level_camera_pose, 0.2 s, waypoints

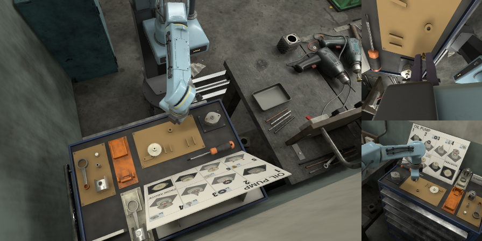R 12 782 346, -1 100 0, -79 0 61, 7. Base. Camera 874, 2 91 41, 100 -3 0
R503696337499600500421500561007 B500500500

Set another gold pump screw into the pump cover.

R515689340499600500417500556000
